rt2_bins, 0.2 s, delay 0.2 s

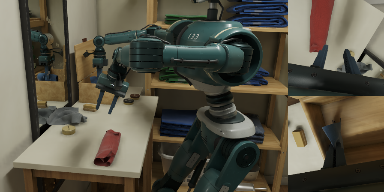R 397 -575 131, 1 4 -100, -36 -93 -4, 3. L 429 -10 161, 32 -12 -94, 91 -23 34, 38. Base. Camera 527 1046 542, -22 -93 -30, -97 22 2

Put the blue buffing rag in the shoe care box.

0 126 122 117 139 124 128 252 128 128 128 128 128 128 166 128 128 128
